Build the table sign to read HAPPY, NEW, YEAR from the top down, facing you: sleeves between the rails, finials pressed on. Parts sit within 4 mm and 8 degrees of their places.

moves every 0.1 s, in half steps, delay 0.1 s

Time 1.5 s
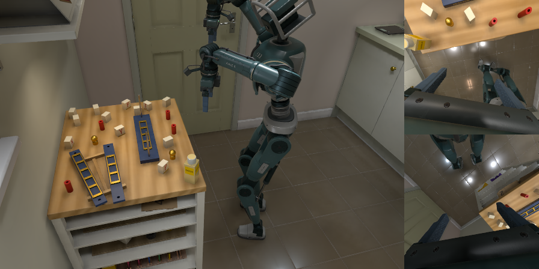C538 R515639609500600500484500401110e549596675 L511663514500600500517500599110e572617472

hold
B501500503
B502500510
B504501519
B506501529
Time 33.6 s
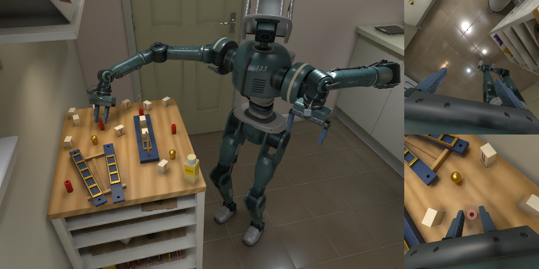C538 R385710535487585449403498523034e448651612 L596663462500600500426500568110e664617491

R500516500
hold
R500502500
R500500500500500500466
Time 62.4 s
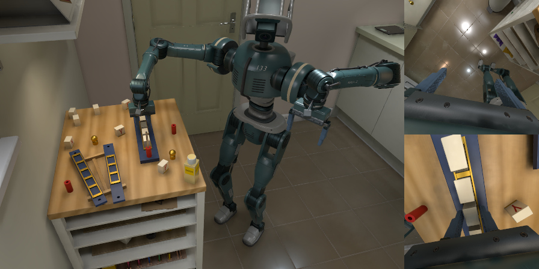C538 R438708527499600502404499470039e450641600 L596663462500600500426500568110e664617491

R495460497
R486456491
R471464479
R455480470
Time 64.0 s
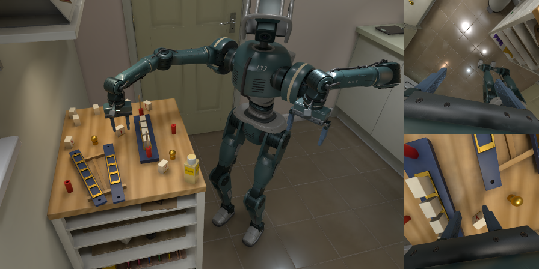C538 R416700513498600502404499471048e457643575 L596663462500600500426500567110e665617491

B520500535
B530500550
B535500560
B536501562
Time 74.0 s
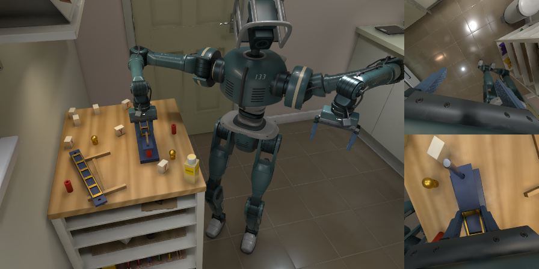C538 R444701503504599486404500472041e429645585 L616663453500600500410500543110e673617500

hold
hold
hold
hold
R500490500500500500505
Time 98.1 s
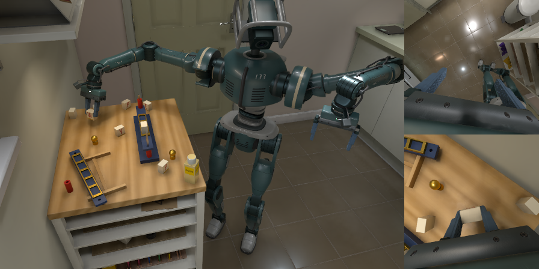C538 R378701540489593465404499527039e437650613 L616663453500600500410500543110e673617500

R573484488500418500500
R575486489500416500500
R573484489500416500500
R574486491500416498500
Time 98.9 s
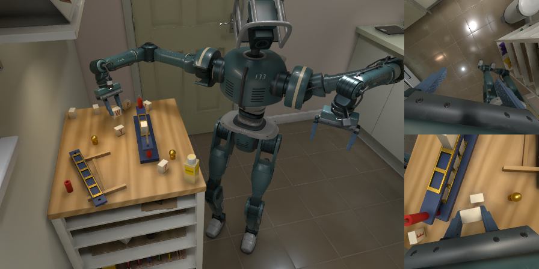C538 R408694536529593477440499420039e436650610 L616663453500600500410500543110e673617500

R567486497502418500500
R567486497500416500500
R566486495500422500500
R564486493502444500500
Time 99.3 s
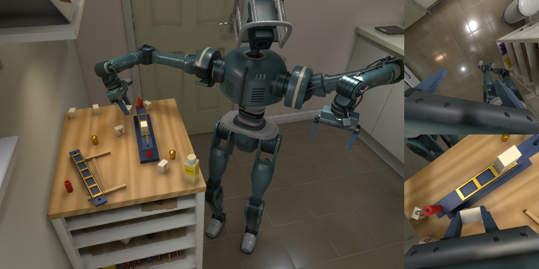C538 R423691535537593499499500400039e433651604 L616663453500600500410500543110e673617500

R560490492502468500500
R542498494500486498500
R522504496
R510506498
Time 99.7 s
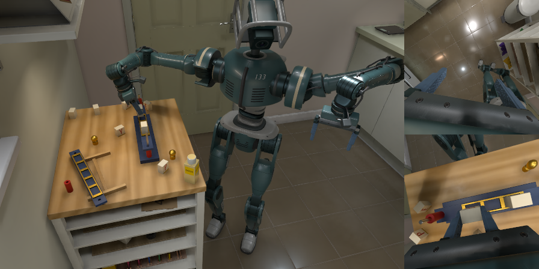C538 R436689533536593511528500404039e432652600 L616663453500600500410500544110e673617500

hold
R500500500
hold
hold
R500508500498500502500
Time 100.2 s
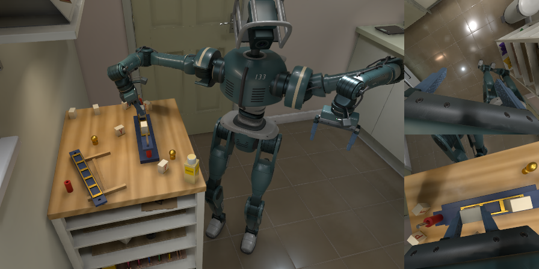C538 R437690533536593511528500404039e432652600 L616663453500600500410500543110e673617500

R500516502
R500518502
R498514500
R498512500
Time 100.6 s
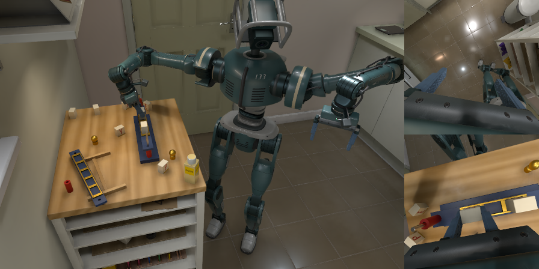C538 R437693533535593510528500404039e432652601 L616663453500600500410500543110e673617500

R500512500
hold
hold
hold
R500502500500500500514
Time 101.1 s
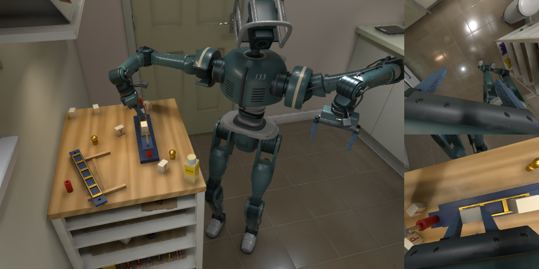C538 R437695533535593510528500404039e432652602 L616663453500600500410500543110e673617500

hold
R500500500
hold
R500488500
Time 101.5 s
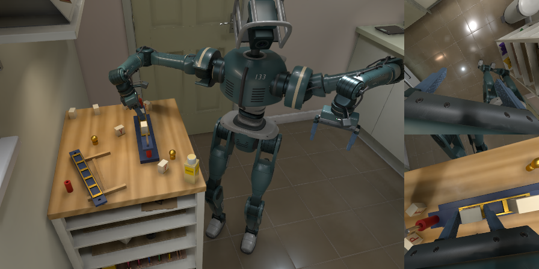C538 R437695533535593510528500404053e432652602 L616663453500600500410500544110e673617500

R500472500
R500452502
R500434508
R500436520500506502500
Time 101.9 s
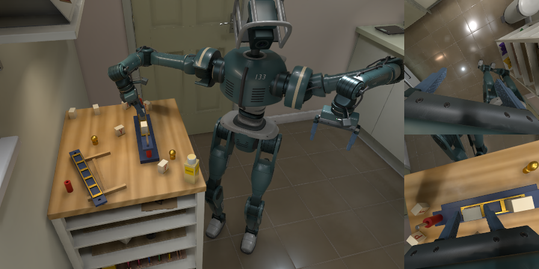C538 R437689533535593510528500404053e432652601 L616663453500600500410500543110e673617500

R500454533500516502500
R499472537501536504500
R498486529499562506500
R498494521499576506500e529500564
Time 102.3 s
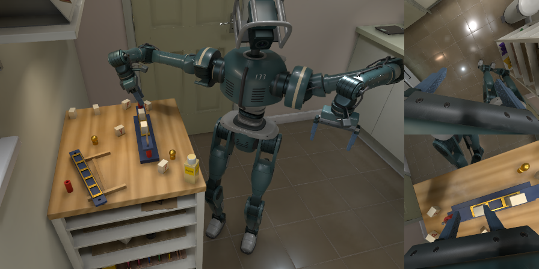C538 R437678539534594505514500401053e434650607 L616663453500600500410500544110e673617500

R496498519501580506500e530506559
R494500522501580506493e533504555
R494500522503582505500e535504554
R494502524505582505500
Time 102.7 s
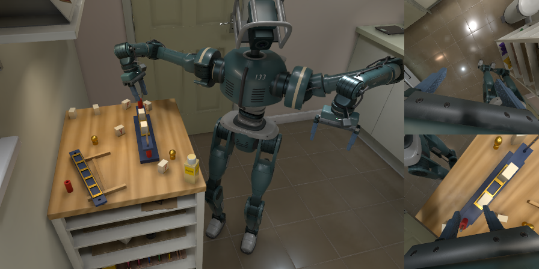C538 R436677544527595487456500410047e441650620 L616663453500600500410500543110e673617500

R494502524505580505500
R494502524505580505500
R495502525507582503500
R495504527508580500500
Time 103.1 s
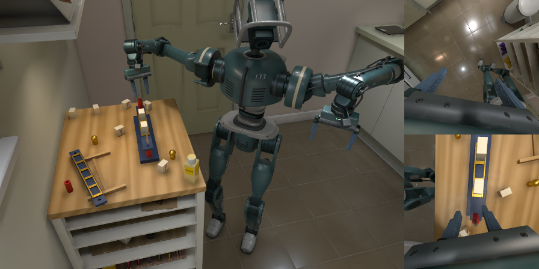C538 R434678549511597478412500452046e449650629 L616663453500600500410500543110e673617500

R493504528506580501500e525494522
R493504528506582501500e520500516
R496502529508582498500
R496502529508582498500
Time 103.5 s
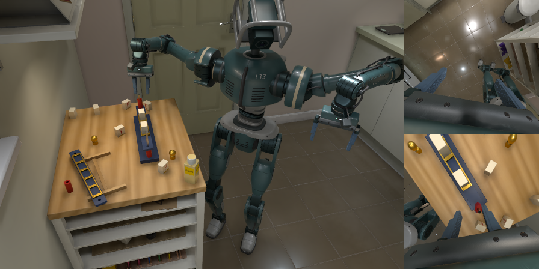C538 R433678556496598482402500520046e456648635 L616664453500600500410500543110e673617500

R494502530507580496500
R494502530505580495500
R496504529505582495500e510492508
R500504529505582495500
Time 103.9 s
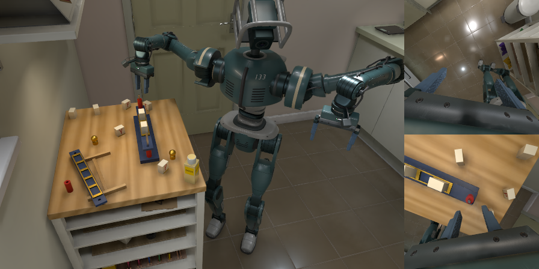C538 R432679563491599491431500573046e459645638 L616663453500600500410500544110e673617500

R504504528503580493500
R504504530503580493500e522464510
R504506528503580493500e525460511
R503508526500580492500e522472510
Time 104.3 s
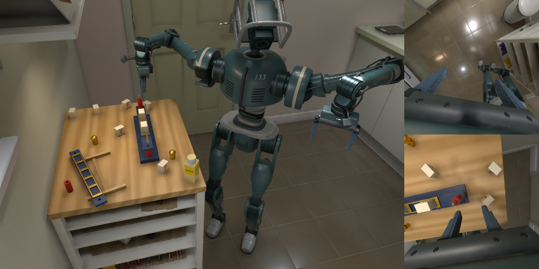C538 R432680569492600498478500598046e462641639 L616663453500600500410500543110e673617500

R501510526498582492500e523484512
R501512524496582493500e525486513
R500512522497580495500e525486511
R501530526497562496500e527496513
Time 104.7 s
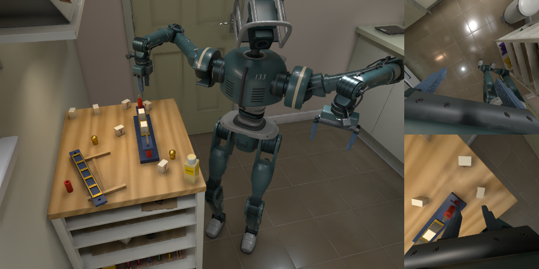C538 R433682574498600501539500592046e467636641 L616663453500600500410500543110e673617500

R500562539499530496500e535514524
R498580539500508498500e533516522
R499582527e518510511
R500564510e507506507
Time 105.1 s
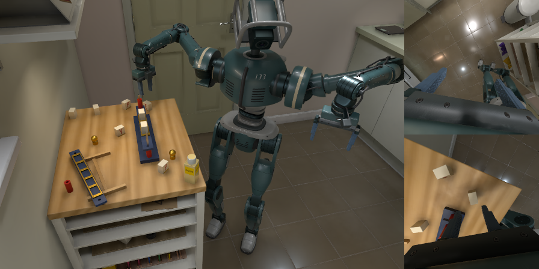C538 R433694582501600500564499577046e473637645 L616663453500600500410500544110e673617500

R500542502
R500522500
hold
hold
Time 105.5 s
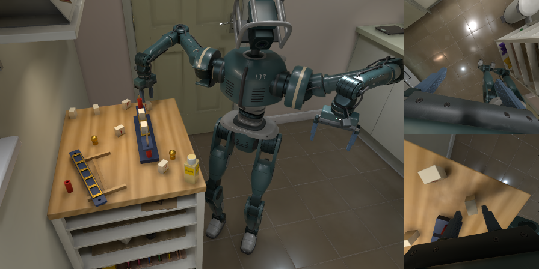C538 R433704583501600500564499577046e474638645 L616663453500600500410500544110e673617500

hold
hold
hold
R500516500500502500493
R498532500
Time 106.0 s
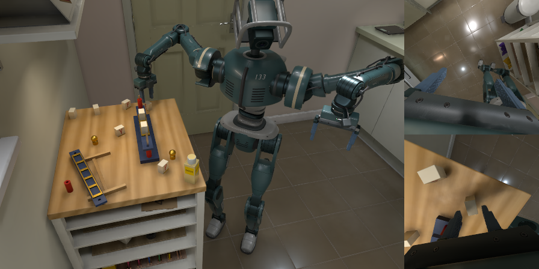C538 R433705583501600500564500577046e474638645 L616663453500600500410500544110e673617500

R498536500
R500534500
R500526500
R500516500
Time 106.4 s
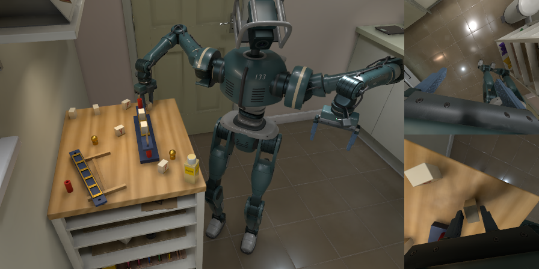C538 R433712583501600500564499577039e472638645 L616663453500600500410500543110e673617500

R500508500
hold
hold
R500500500498500500461
hold
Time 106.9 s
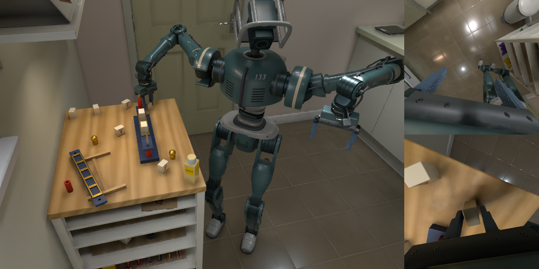C538 R433714583501600500564499577039e472638644 L616663453500600500410500543110e673617500

hold
hold
hold
hold
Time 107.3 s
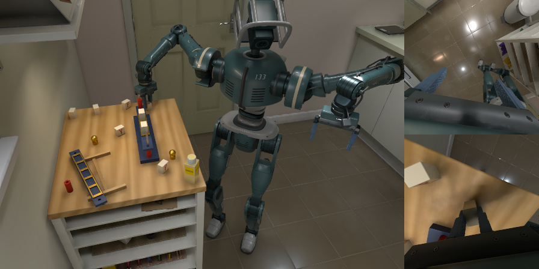C538 R433714583501600499564500577025e472638645 L616663453500600500410500543110e673617500

R500478500e504502501
R500454500e511502506
R502424502e515496505
R502400502e515492505
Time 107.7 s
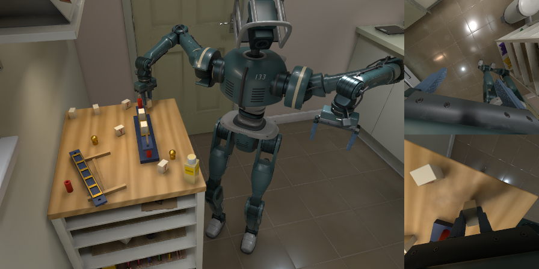C538 R433707583501600499564500577025e473638645 L616663453500600500410500543110e673617500

R502390500e506494501
R503396495
R513418481502498500500
R520444465502488500500
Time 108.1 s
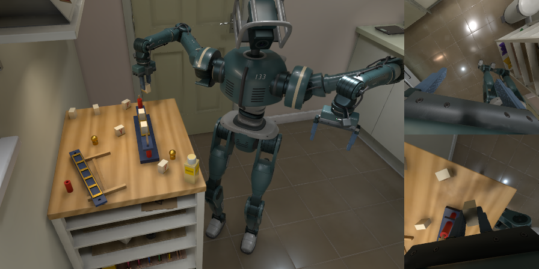C538 R434683582500600499564500577025e474636645 L616663453500600500410500543110e673617500

R518470445500462500500
R513492430500436500500e432518467
R511506420500422500500
R513514414500416500500
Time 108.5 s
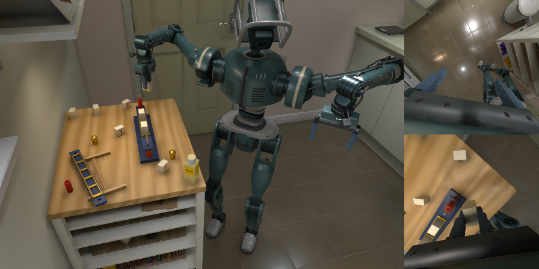C538 R437679570500600500533500594025e465637641 L616664453500600500410500544110e673617500

R520516408500416498500
R528516407500416498500
R536516405498418500500
R544518406498418500500
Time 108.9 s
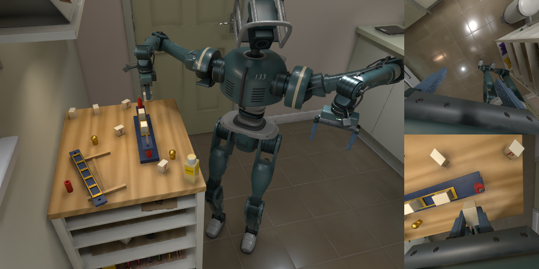C538 R442682549501600500470500595025e447641626 L616663453500600500410500544110e673617500

R553518410500416500500
R559516417500416500500
R556514432500424500500
R545512450500430498500e478526423
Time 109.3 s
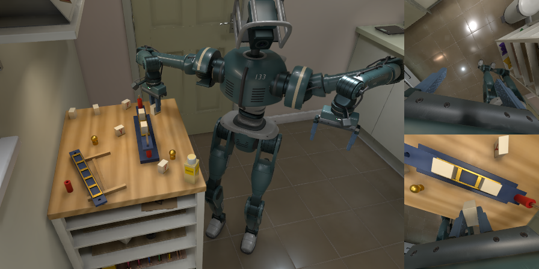C538 R454686530500600501419500559025e432651602 L616663453500600500410500543110e673617500

R519510472500434498500
R487506488500434500500
R458504492500432500500
R436500486500434500500
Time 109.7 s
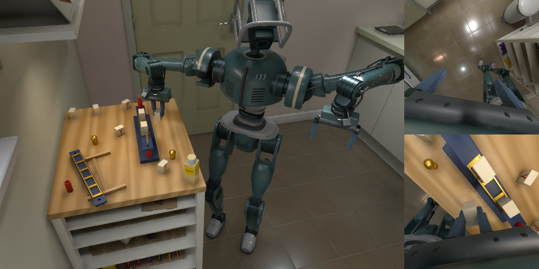C538 R456688525501600501401501512025e429655591 L616663453500600500410500544110e673617500

R431502481500442500500
R435504480500456500500
R455508487500474500500
R476510494
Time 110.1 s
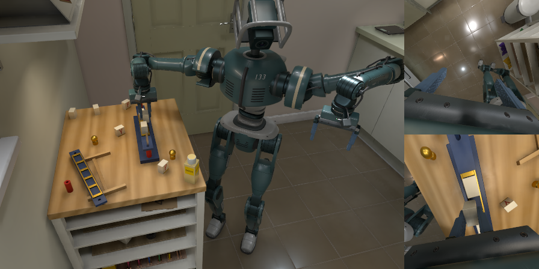C538 R441689521501600501404502472025e429656592 L616663453500600500410500543110e673617500

R491506498
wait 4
R500500500
R500502500
R500508502500500502500
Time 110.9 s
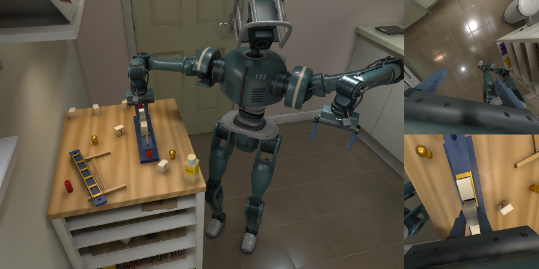C538 R440690520501600501404501472025e430656592 L616663453500600500410500544110e673617500

R500514502503500504500
R502516502
R502514500
R500512500
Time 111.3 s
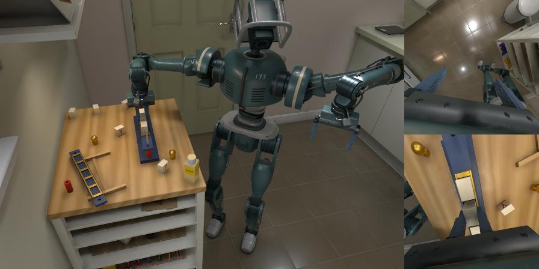C538 R440692521499600502404500472025e430656592 L616663453500600500410500543110e673617500

R498510500
R500506500
R500502500
hold
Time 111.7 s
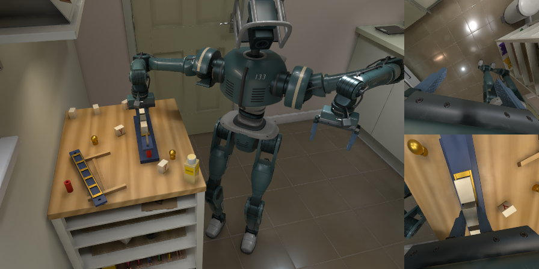C538 R440694521499600502404500472025e430657592 L616663453500600500410500543110e673617500

hold
R500500500500500500514
hold
hold
hold
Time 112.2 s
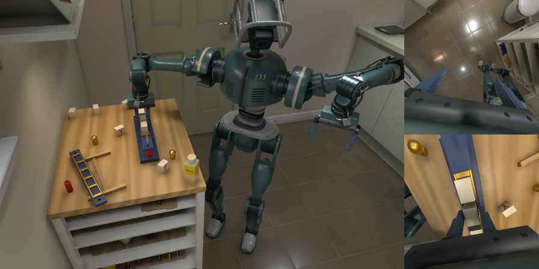C538 R440694521499600502404500472038e430657592 L616663453500600500410500543110e673617500

hold
hold
R500490500500500500509
R500470500
R491454498500502500500
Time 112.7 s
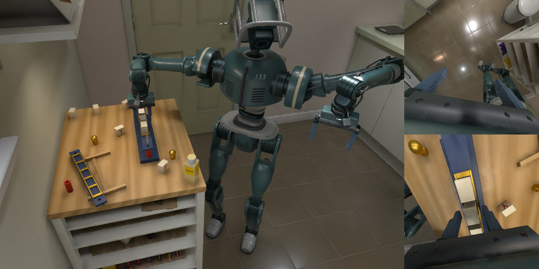C538 R440692521499600502404500472048e430656592 L616663453500600500410500543110e673617500

R476448493498508500500
R461458487496520499500
R443480481491532498500
R425502472487546498500
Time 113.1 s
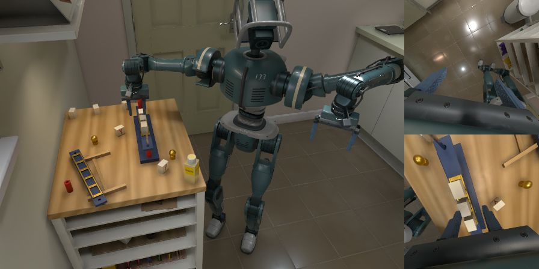C538 R431683518500600499401500486048e429656589 L616663453500600500410500543110e673617500

R408520467486558501500
R396532461482566504500
R388540459481572506500
R390540461483566507500
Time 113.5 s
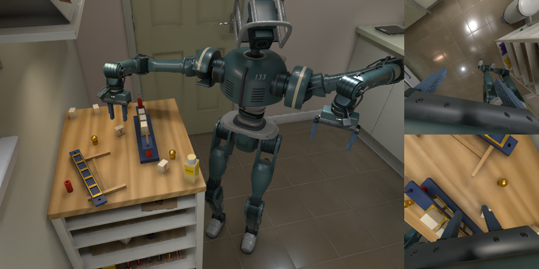C538 R413688511497599489404500527048e429657588 L616663453500600500410500543110e673617500

R401536465487554507500e498510472
R421530471491536506500e498508470
R449520482e500506478
R474510491498504502500e499504486
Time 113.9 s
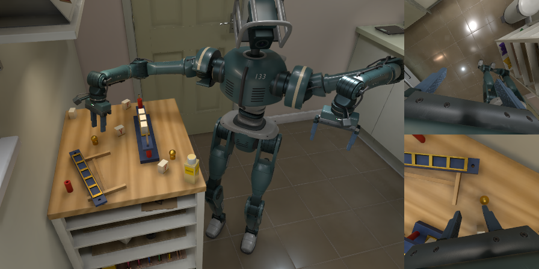C538 R392696504488598484419500558048e428660580 L616663453500600500410500544110e673617500

R489502496
hold
hold
hold
B500500505
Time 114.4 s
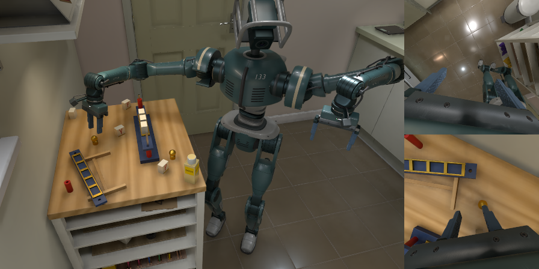C538 R391696504488598483419500559048e428660580 L616663453500600500410500544110e673617500

B502501518
B505503536
B508504551
B509504558
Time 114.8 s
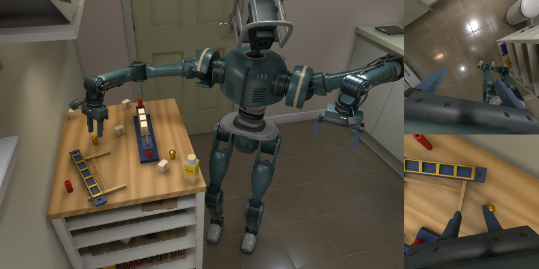C538 R394696494489598483416500554048e428660571 L622663455500600500408501538110e676617505

B508504557
B507504550
B505503536
B503501517
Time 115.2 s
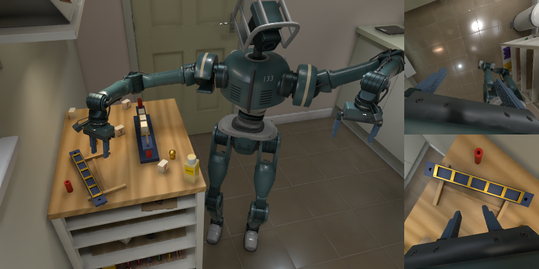C538 R409696462492598481408500539048e428660544 L639663462500600500403500522110e685617521

hold
hold
hold
hold
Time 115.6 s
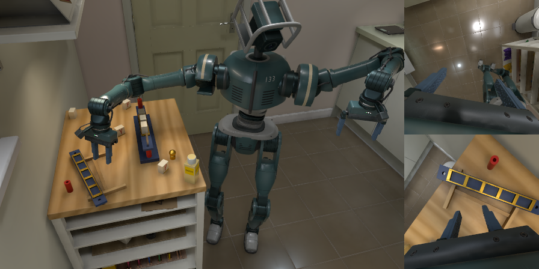C538 R412696457492598481407500537048e429660540 L642663464500600500402500520110e686617524

hold
hold
R491496494
R478492484498504500500
